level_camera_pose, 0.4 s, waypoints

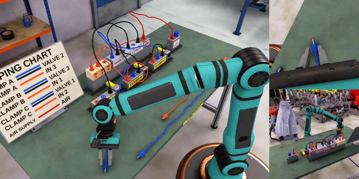R -120 877 521, -2 90 -44, -100 0 4, 24. Base. Camera 908, 0 67 74, 100 0 0
R470719380498590456400500504024 B500500500

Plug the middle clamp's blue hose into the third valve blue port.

R470723380
